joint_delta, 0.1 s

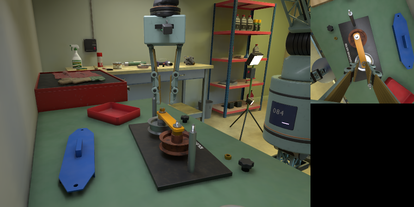R joints 0 37 102 1 41 123, 796 6 151, -1 1 -100, 84 -55 -1, 28. Torso joints 160. Camera 1119 573 314, -43 -86 -28, -89 45 0

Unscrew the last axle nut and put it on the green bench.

R504511502492482567500
